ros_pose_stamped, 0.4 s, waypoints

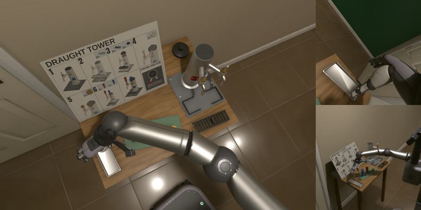R 595 124 951, 0 0 -100, 11 99 0, 81, tips 13 -10 103, 18 89 104, 3 90 105, -11 90 102. Base. Camera 453 37 1668, 21 -24 -95, -60 -80 7
pose: {position: {x: 0.5948, y: 0.1243, z: 0.9508}, orientation: {x: -0.057, y: -0.998, z: 0.000, w: 0.002}}
gripper: {position: 0.0806}
thumb: {thumb_x: 0.0125, thumb_y: -0.0104, thumb_z: 0.1033}
index: {index_x: 0.0177, index_y: 0.0891, index_z: 0.1042}
middle: {middle_x: 0.0033, middle_y: 0.0897, middle_z: 0.1053}
ring: {ring_x: -0.0105, ring_y: 0.0900, ring_z: 0.1022}
base: {forward: 0.0000, left: 0.0000, turn_left: 0.000}

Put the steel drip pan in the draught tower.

pose: {position: {x: 0.5945, y: 0.1247, z: 0.8617}, orientation: {x: -0.057, y: -0.998, z: 0.001, w: 0.002}}
thumb: {thumb_x: 0.0125, thumb_y: -0.0103, thumb_z: 0.1033}
index: {index_x: 0.0178, index_y: 0.0890, index_z: 0.1043}
middle: {middle_x: 0.0033, middle_y: 0.0896, middle_z: 0.1053}
ring: {ring_x: -0.0106, ring_y: 0.0899, ring_z: 0.1022}
base: {forward: 0.0000, left: 0.0001, turn_left: 0.000}
